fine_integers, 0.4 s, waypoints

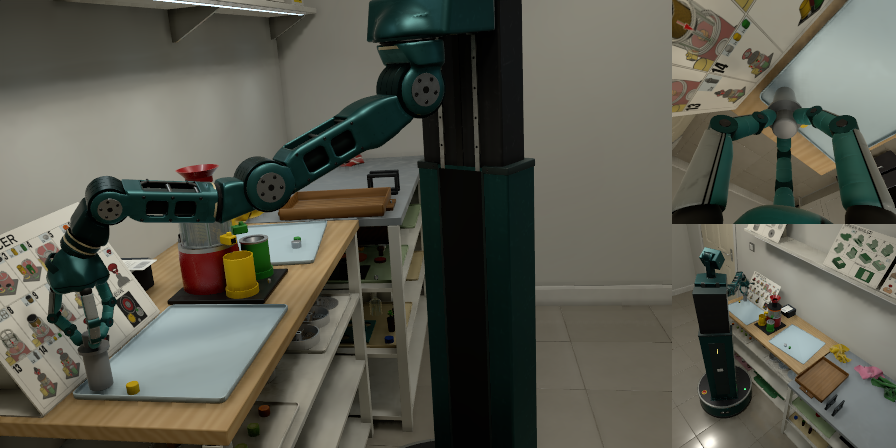R 684 -231 883, 0 0 -100, -76 65 0, 23, tips 0 -19 152, 18 11 152, -17 10 152. Base. Camera 1061 823 1320, -65 -71 -26, -72 69 -9
68426,-23133,88307,-13175,28501,9,2338,0,-1928,15156,1830,1057,15162,-1693,978,15178,0,0,0

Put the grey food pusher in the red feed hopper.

66629,-24924,92881,-12934,28605,-32,838,0,-383,14377,-254,-77,13962,373,-224,13909,14,0,-1
